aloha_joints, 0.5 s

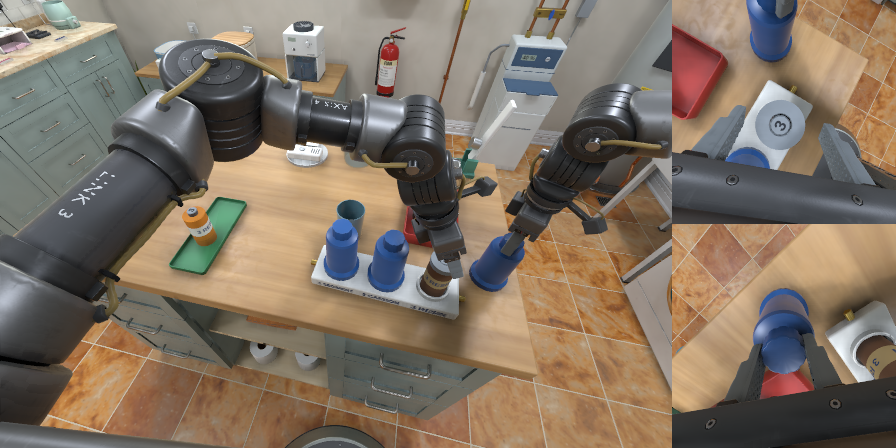R joints 108 39 -124 98 -66 11 -88, 540 -336 141, 1 0 -100, -82 57 0, 40. L joints 99 -10 -102 85 -52 4 105, 476 -184 173, 5 -42 -90, -99 -13 0, 80. Torso joints 844. Base. Head 5 49. Camera 128 6 636, 65 6 -75, 9 -100 0
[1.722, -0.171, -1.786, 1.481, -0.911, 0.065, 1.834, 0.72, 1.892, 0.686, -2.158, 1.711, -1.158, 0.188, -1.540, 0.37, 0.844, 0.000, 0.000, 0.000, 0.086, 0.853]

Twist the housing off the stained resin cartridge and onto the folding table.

[1.701, -0.176, -1.802, 1.470, -0.908, 0.050, 1.829, 0.64, 1.891, 0.686, -2.157, 1.714, -1.158, 0.187, -1.536, 0.57, 0.844, 0.000, 0.000, 0.000, 0.085, 0.853]
